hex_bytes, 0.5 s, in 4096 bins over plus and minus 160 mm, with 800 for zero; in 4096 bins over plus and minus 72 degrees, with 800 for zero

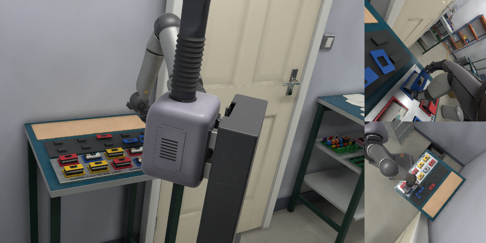R -3 723 1385, 0 100 0, 87 0 50, 55, tips 12 6 105, 20 74 105, 6 74 105, -9 36 47. Base. Camera 1626, 6 41 91, 99 -13 0

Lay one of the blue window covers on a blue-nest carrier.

7EA7FD83F8008008007F5800800800800800800800800800800800800800800800
